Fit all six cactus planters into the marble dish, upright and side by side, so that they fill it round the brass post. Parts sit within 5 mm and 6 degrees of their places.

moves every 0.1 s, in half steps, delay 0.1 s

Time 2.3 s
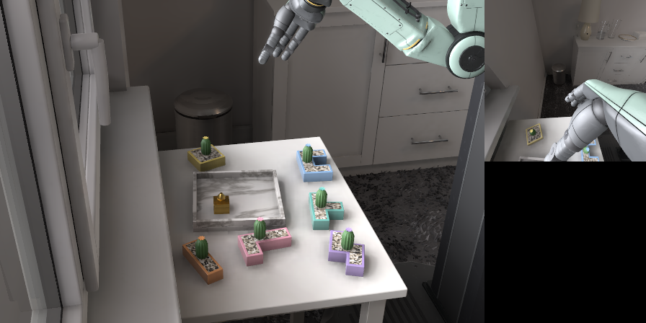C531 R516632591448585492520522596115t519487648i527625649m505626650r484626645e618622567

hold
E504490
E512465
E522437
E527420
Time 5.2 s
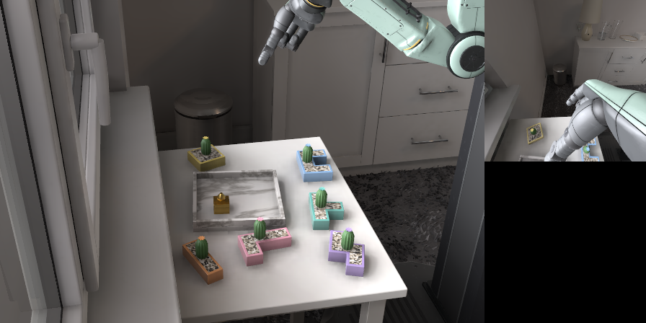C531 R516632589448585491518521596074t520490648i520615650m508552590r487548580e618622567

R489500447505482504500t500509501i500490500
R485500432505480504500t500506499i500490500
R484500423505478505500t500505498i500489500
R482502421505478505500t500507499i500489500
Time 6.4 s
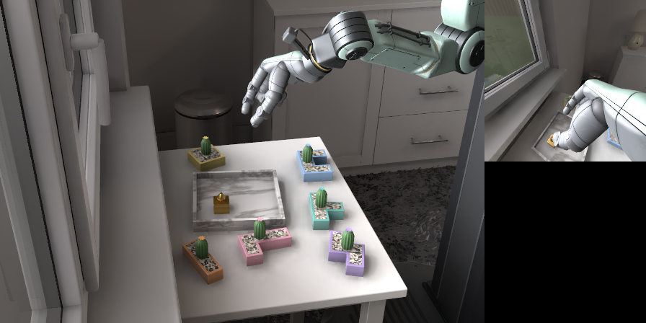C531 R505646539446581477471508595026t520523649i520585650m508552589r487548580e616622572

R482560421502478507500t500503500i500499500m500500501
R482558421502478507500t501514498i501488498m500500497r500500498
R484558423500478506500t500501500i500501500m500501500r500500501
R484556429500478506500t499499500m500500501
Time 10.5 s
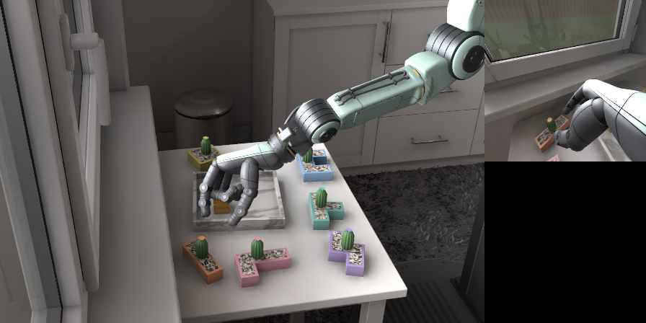C531 R489681506466575443414500551025t519525649i520586650m508552590r487548580e611620561

hold
R490502497
R483506493
R481510493
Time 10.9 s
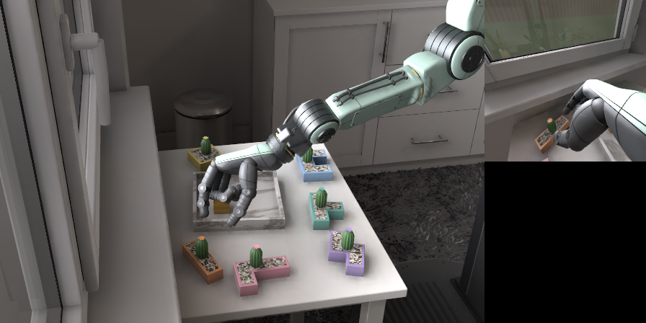C531 R487682506466575443414500551025t519525649i520586650m508552590r487548580e610620561

R483512495
R488508497
R498504499502500501500
hold
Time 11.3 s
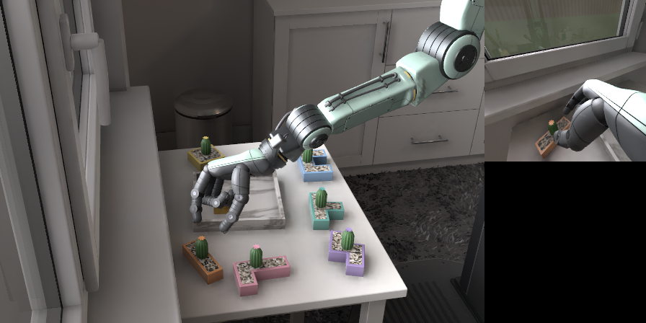C531 R485684505466575444414500551025t519525649i520586650m508552590r487548580e606619559

hold
R497504497
R494510492
R492518485
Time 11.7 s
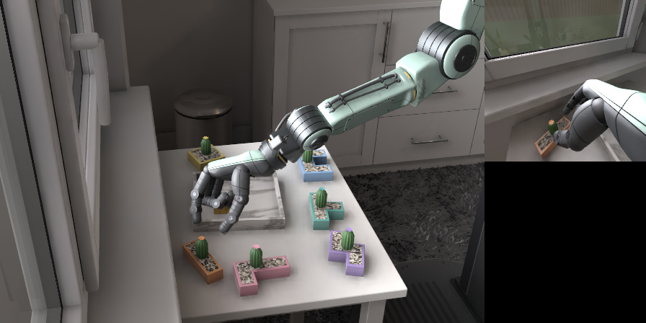C531 R484684505466576444414500551025t519525649i520586650m508552590r487548580e606618559

R489526480498500499500t500503500i500498500
R487530478t500504500i500497500r500500499
R487528478t501508499i501494499m500500497r500500497
R492520483t500503500i500498500m500501500r499500500
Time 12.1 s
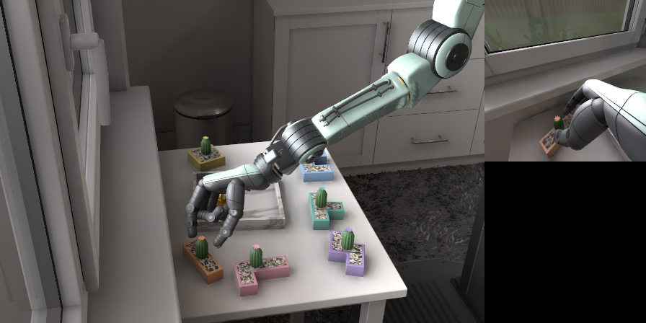C531 R482691500466575443414500551021t519528649i520584650m508552590r487548580e600616555

R494512490t500502500i500498500m500500501r500500501
R497506497t500504499i500496499m500500499r500500499
Rt500502500i500498500m500500501r500500501
R500500500t500504500i500497500r500500501
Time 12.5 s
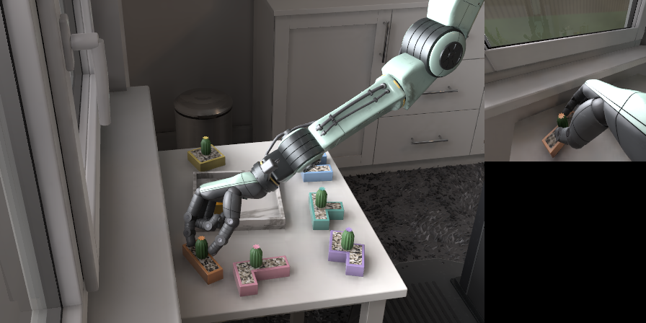C531 R481693498466575443414500551014t520533648i521580649m508552588r487548579e596615553

Ri500498501r500500501
Rt499503500i500497500
Rt499503500i500496500
Rt500504500i501495500
R500500500t500504500i500496500
Rt500502499i500498499m500500499
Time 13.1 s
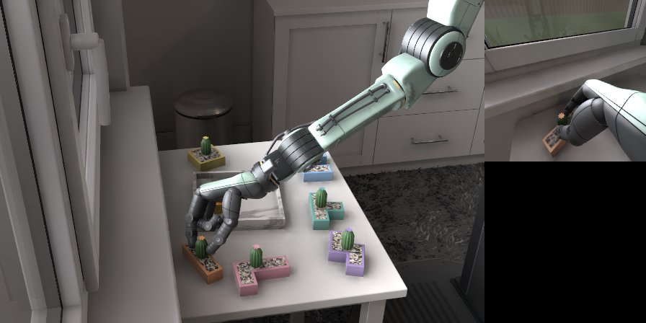C531 R480693498466575443414500551008t519537649i521577650m508553590r487548580e596614553

Rt501506498i501495498m500500497r500500498
R500498500t501509497i501491497m500499496r500500496
R500490500m500500496
R500480500t501509498i501491498m500500496r500500496
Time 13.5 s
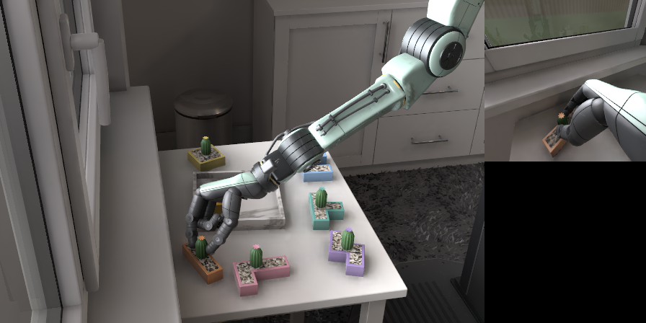C531 R481693498466575443414500551007t519538648i521576650m508553587r487548578e596615553

R500460506500504500500m500500496r500500497
R504444518500506500500m500500496r500500497
R504444538500512500500m500500496r500501497
R505458559500520500500
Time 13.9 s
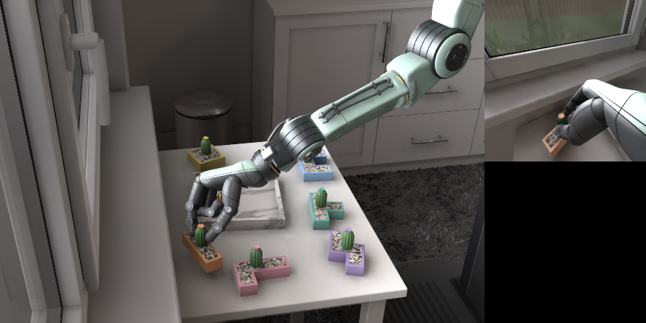C531 R481685500465575444415500553006t519538648i521575650m508553582r487548573e601616555

R506476576499524502500m500500496r500501497
R505492588499526502500
R506500593500526500500m500501497r500501497
R506500593500526500500
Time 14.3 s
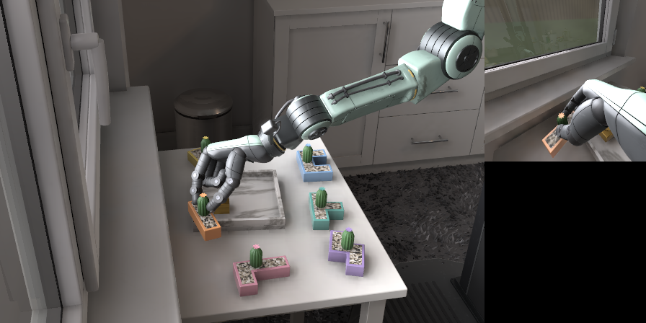C531 R482679516456575451426500567007t519538648i521575650m508553578r487550570e608619560

R508500593500526500500
R506502593502526501500r500502499
R506502585502526501500
R503500571500524500500
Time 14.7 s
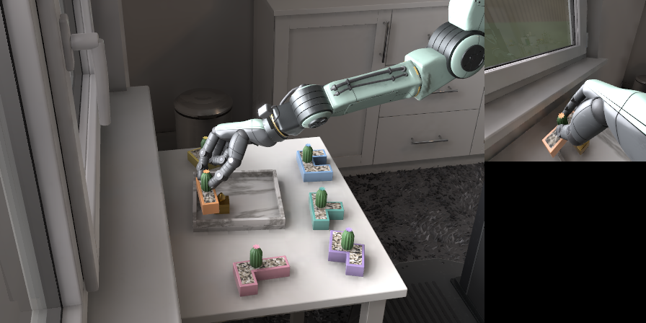C531 R483679537448575460440500580007t519538648i521575650m508554576r487551568e613621565

R501500548500518500500
R503500528502512501500
R503500513
hold
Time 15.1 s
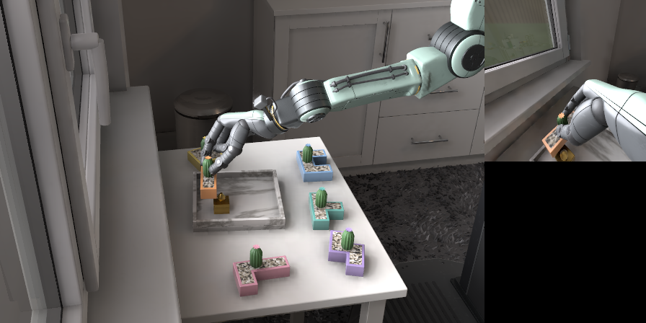C531 R484679549443575468452500588007t519538648i521575650m508554576r487552567e615621566

R500504500
R498508499
R500510500
R500510500
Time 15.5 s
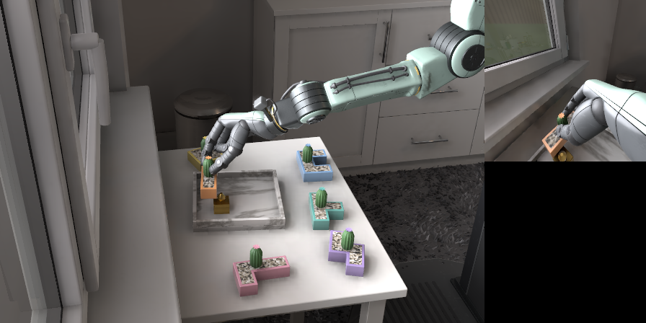C531 R484680550442575469452500588007t519538648i521575650m508554576r487552567e615621566

R500506500
hold
hold
R498498499
